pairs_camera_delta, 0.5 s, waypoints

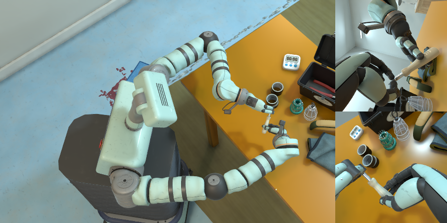R 386 59 1771, -60 -34 72, 76 3 65, 9, tips 12 25 104, 19 46 105, 5 47 105. L 401 -2 1758, 81 24 53, -47 -27 84, 0, tips 14 -30 91, 16 -45 92, 6 -38 55. Camera 2479, -14 -47 -87

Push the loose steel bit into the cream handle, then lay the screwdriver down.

R: position x=+0 y=-1 z=+0 grip=-9 thumb thumb_x=+6 thumb_y=+39 thumb_z=-22 index index_x=-3 index_y=-18 index_z=-10 middle middle_x=-1 middle_y=-19 middle_z=-12 | L: position x=+0 y=+0 z=+0 grip=+6 thumb thumb_x=+1 thumb_y=+4 thumb_z=+0 index index_x=-1 index_y=-7 index_z=+0 middle middle_x=+0 middle_y=+1 middle_z=+7
